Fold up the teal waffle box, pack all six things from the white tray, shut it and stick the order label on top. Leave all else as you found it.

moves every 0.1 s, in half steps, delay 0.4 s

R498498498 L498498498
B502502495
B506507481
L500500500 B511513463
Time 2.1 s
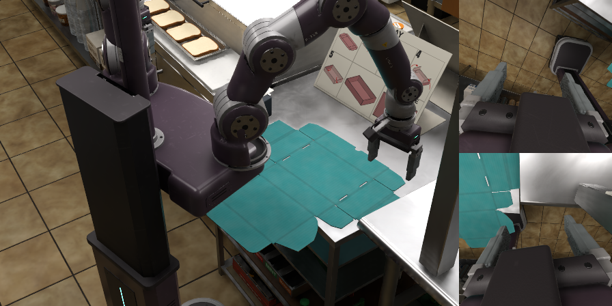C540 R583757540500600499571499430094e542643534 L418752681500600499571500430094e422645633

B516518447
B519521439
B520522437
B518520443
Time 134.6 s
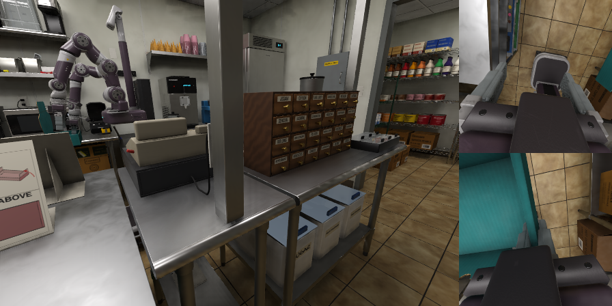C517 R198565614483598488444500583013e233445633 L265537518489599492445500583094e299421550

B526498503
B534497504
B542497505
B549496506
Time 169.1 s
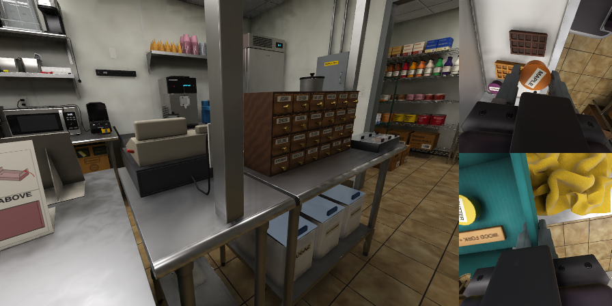C517 R052566306512598483418501443013e037448347 L149558364502600500443501582050e132438391

L400476435
L410488432
L417496427
L421502425
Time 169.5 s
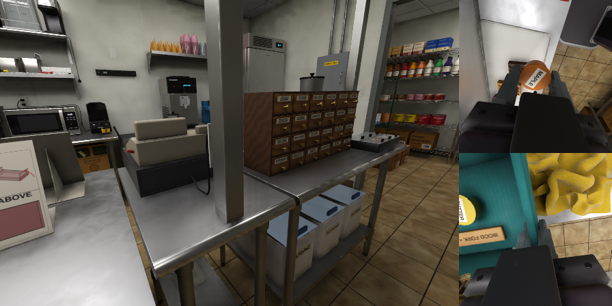C517 R052566306512598483418501443013e037448347 L126550351503600500443501582050e117434388

L421504427
L421504427
L427502430
L455502457
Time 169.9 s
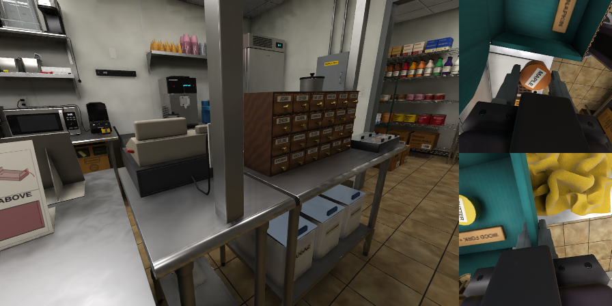C517 R052566306512598483418501443013e037449347 L111549337502600501443501582050e109437383

L482500486
hold
hold
hold
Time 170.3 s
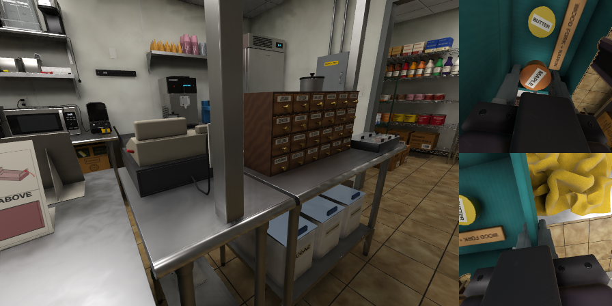C517 R051567305513598484418501443013e037448347 L095551322502600501443501582050e100447374

hold
L502536502
L504574504
L505586505
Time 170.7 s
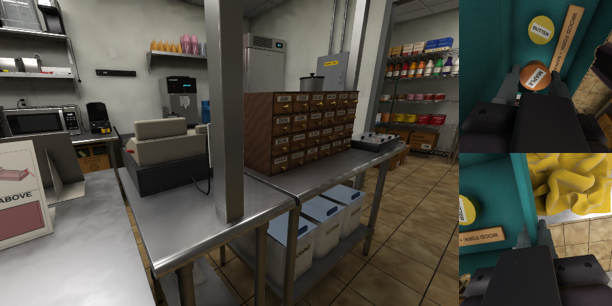C517 R052566306513598483418501443013e037448347 L095551321501600500443501582050e099447374

L502570502
L492546497
L479522488
L470508483
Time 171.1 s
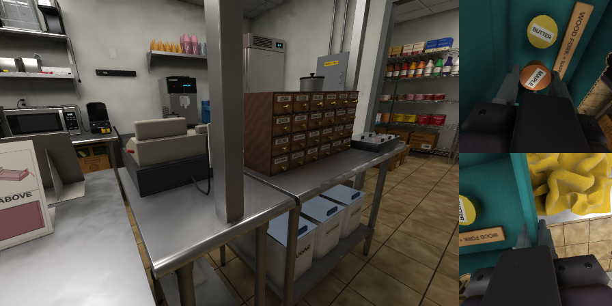C517 R052566305513598484418501443013e037448347 L095563321501600501443500582050e099455369

L468502482500500502500
L465500480
L467500480
L472502485
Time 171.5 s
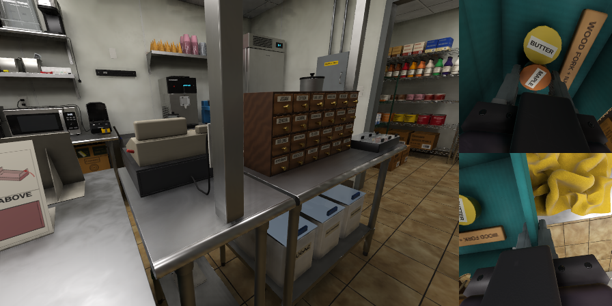C517 R052566306513598484418501443013e037448347 L092569319502600500443501582050e098460367

L481502490
L489500495
L498500500498500500514
L500500502498500500507
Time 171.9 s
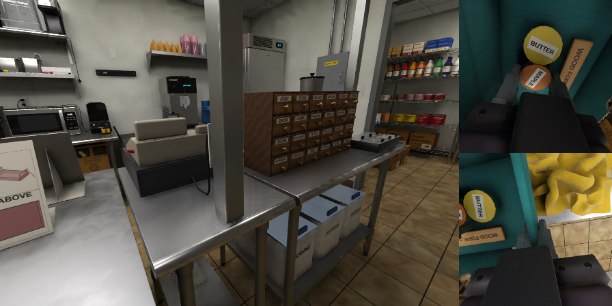C517 R052567306512598484418501443013e038448347 L085570314501600501443500582050e093466365

L500498504500500500497
hold
hold
L500498502500500500497
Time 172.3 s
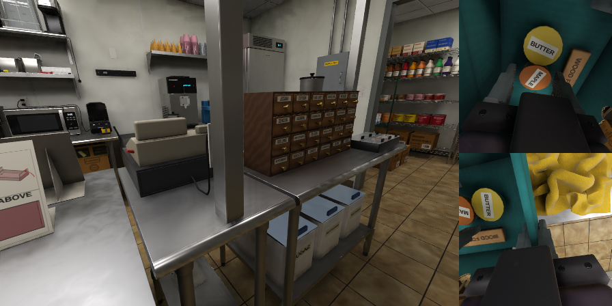C517 R052566306512598484418501443013e038448347 L083570313501600500443501582057e093467365

hold
hold
hold
hold
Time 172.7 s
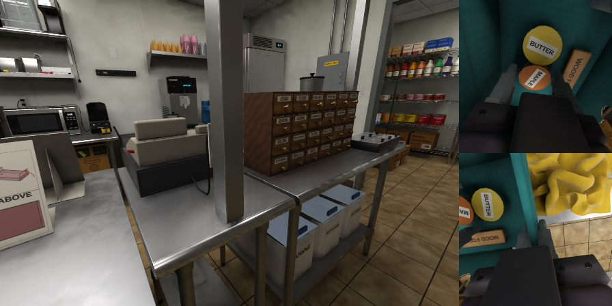C517 R052566306512598484418501443013e037448347 L083570313501600500443500582058e092467365

L502456502
L502414504
L507398509500496500500
L514408518500490500503
L539434538500474500500
L565462559502458500505
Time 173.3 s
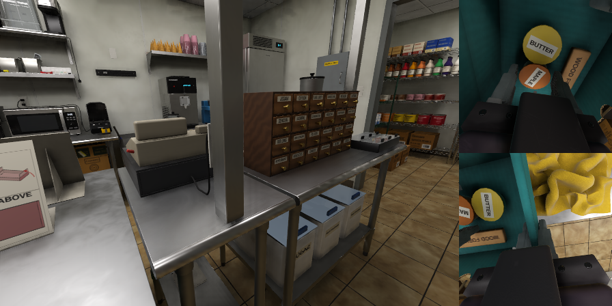C517 R052567305512598484418501443013e037448347 L083565313501600500443500582058e093461367

L586484579502444500500
L597494587502438500504
L599498593502434500500
L599500593502432500503
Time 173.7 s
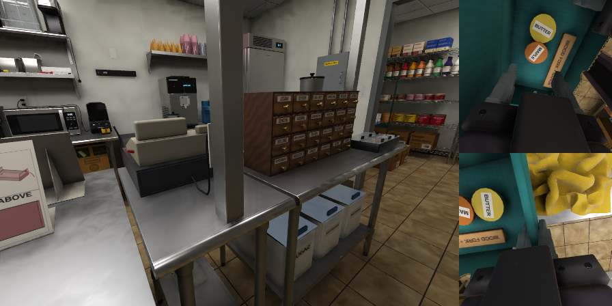C517 R051567306513598484418501443013e037448347 L087549317501600499436501577061e096450372

L601508589502432500500
L602518581502434498500
L602536565502434498500
L604552550502434500500
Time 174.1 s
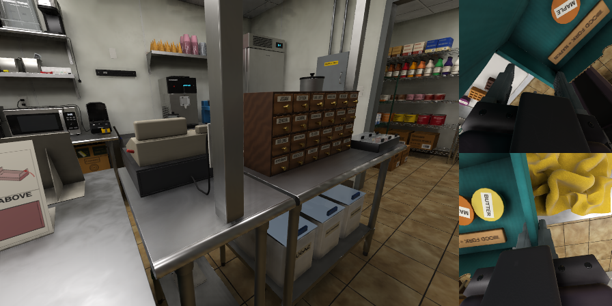C517 R052566306512598484418501443013e037449347 L108548336500600500407500538072e109437383

L606564542500434500500
L605570538500434498500
L605572536500434498500
L599568535500438498500
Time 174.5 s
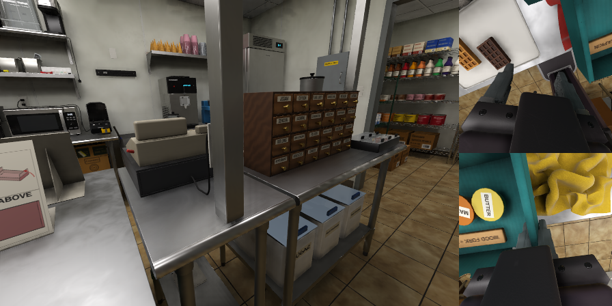C517 R052566306513598484418501443013e037449347 L127552350500600500400500496072e118436387

L563542525500460498500
L523514511
L502500504
hold
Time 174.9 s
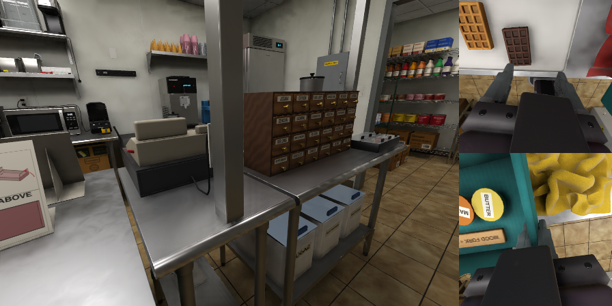C517 R052566306513598484418501443013e037449347 L151568358499600500416499446072e138449385

L500498502500500498500
hold
L500518502
L500552504500498500500
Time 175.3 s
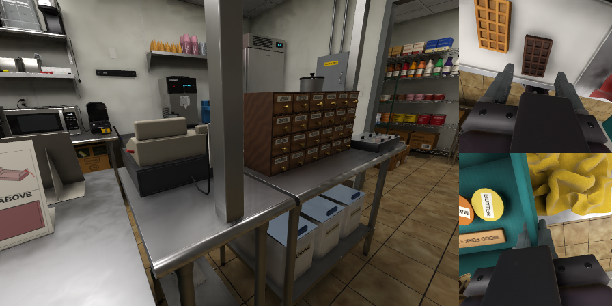C517 R052566306512598484418501443013e037448347 L156572360499600500423499436072e140451385

L500570504
L498566504500498498500
L498552502
L498536502
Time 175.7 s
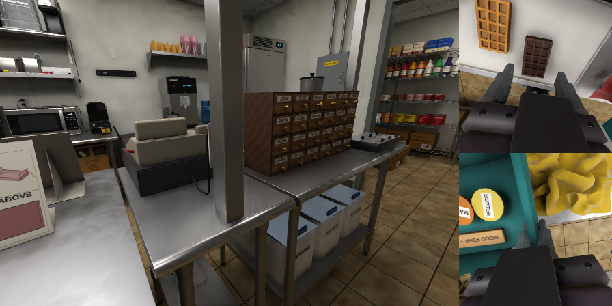C517 R052566306512598483418501443013e037449347 L156575360500600500423500436072e142455383

L500526502
L500524504
L500518502
L500508502
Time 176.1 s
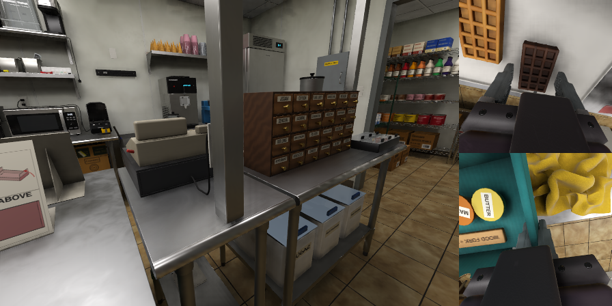C517 R052566306512598484418501443013e037448347 L156587360500600501424501435072e143463380

hold
hold
L498498502500500500497
L498500502500500500496
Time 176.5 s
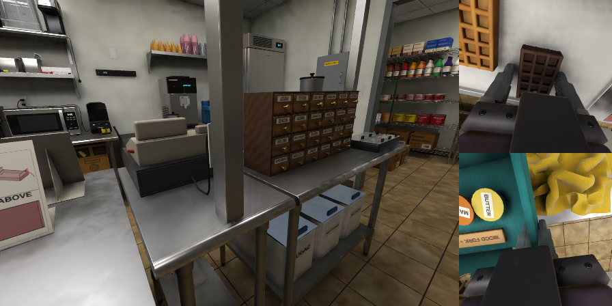C517 R052566306512598484418501443013e037448347 L156592361501600500424501435072e144468378

hold
L500498502500500500497
hold
L500498502498500500497
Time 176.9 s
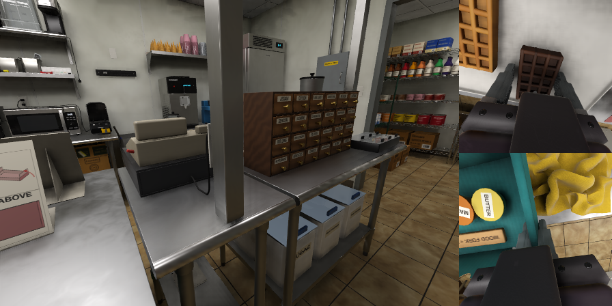C517 R052566306512598484418501443013e037448347 L156593361501600500424501435068e144468378

hold
L498498502500500500497
hold
L500498502500500500497
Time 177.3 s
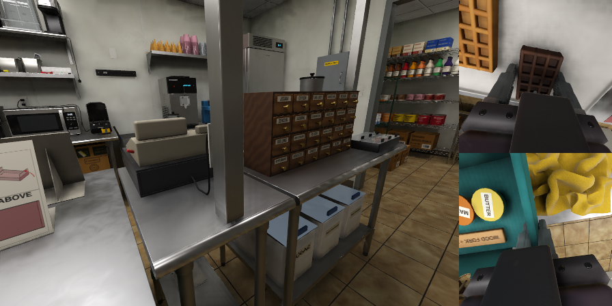C517 R052566306512598484418501443013e037449347 L156593361501600500424501435062e144468378

hold
hold
hold
hold
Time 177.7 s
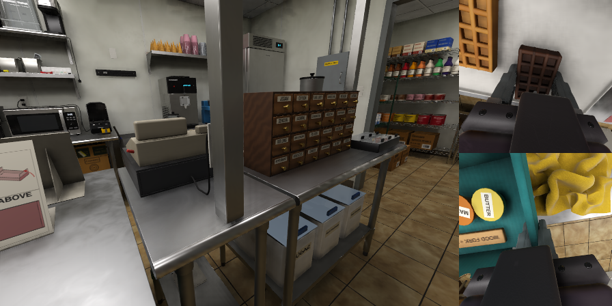C517 R052566306512598484418501443013e037448347 L156592361501600500424500435057e144468378

L498500502500500500497
L498500502500500500496
hold
hold
hold
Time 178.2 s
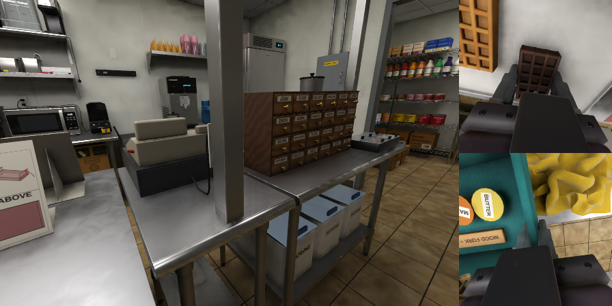C517 R052566306512598484418501443013e037449347 L156592361500600500424500435055e144468378

L498456500
L494414499
L477398495
L454404489500502500500
L429408478500504500500
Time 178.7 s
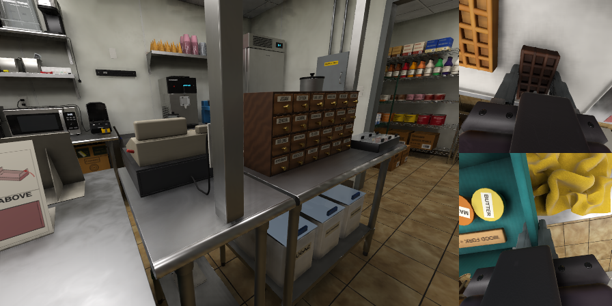C517 R052566306512598484418501443013e037449347 L156592361500600500424500435053e144468378

L410412472500504502500
L400414469500504502500
L400418469500504502500
R500496502 L403428463500504502500
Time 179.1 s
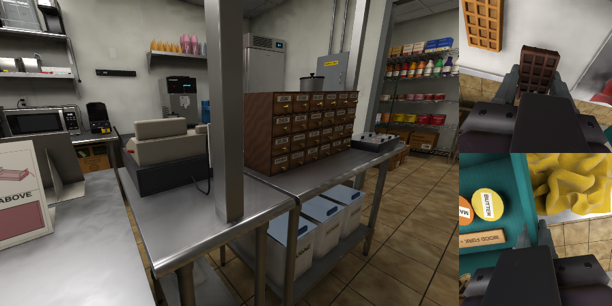C517 R052566306512598484418501443013e037448347 L150572359501600500423501436052e134448383

L406444454500506502500
L414466439
L423486428500504502500
L427498422500504502500
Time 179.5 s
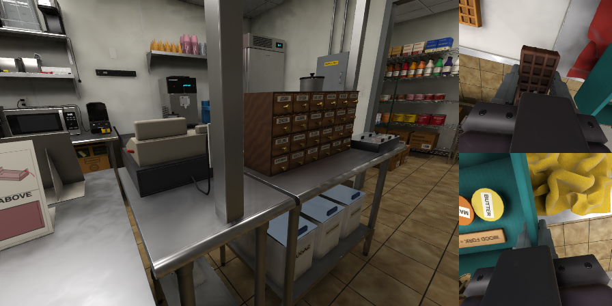C517 R052567306512598484418501443013e037449347 L130555352502600499421501438052e118437387

L428502420500504502500
L428504420498504502500
L433502427
L456500455
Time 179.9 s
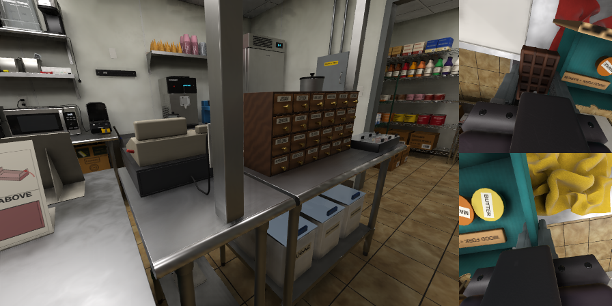C517 R052566306512598483418501443013e037449347 L113549338502600500419502441052e109439381

L482498484498502500500
hold
hold
L500536502498500502500
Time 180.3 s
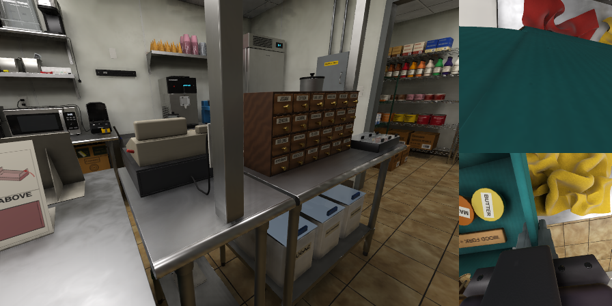C517 R051567305512598483418501443013e037448347 L099550322502600501418502442052e102447374

L500574502
L500588502498500502500
L500578502498500502500
L500552504
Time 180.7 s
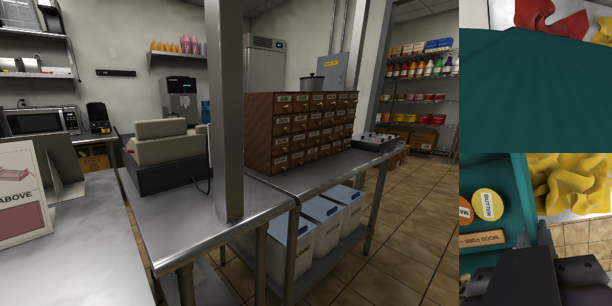C517 R052566306512598484418501443013e037448347 L098551321501600500418501443052e102449373

L498528504
L498514502
L500512502
L500506502
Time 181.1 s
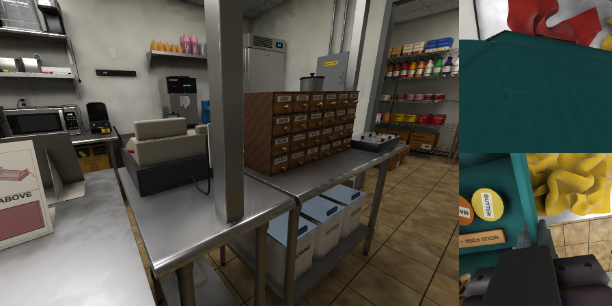C517 R051567305512598484418501443013e037449347 L098568321500600500418500443052e102459368

L500502502500500500510
hold
hold
hold
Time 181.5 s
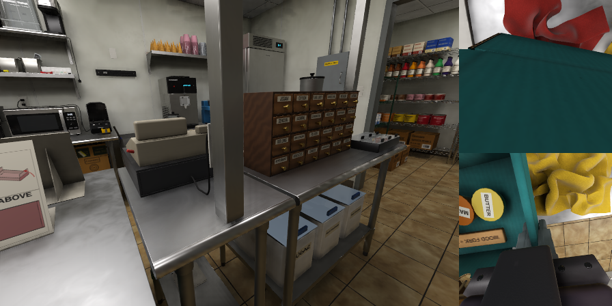C517 R051566306512598484418501443013e037449347 L098572321500600500418500443052e101461367

hold
hold
L500456504
L502414504
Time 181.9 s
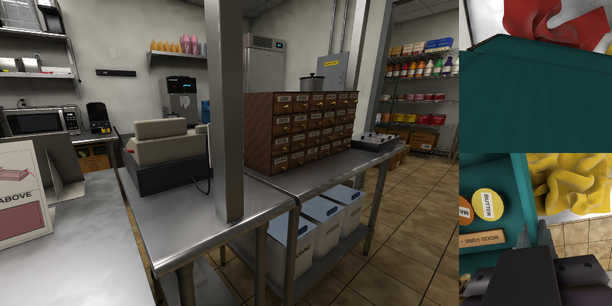C517 R051567306512598483418501443013e038448347 L098572321500600500418500443062e101461367

L505394507
L510404515500500500503
L530428535
L551456559502500500505
L572480582502498500500
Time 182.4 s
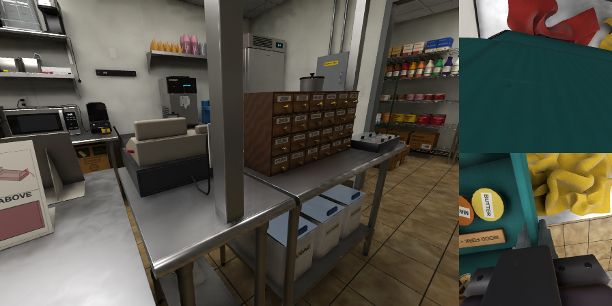C517 R051567305512598484418501443013e038448347 L098561321500600499418500443062e102455370

L584494597502498500503
L590504598
L593512588502498500500
L601522569
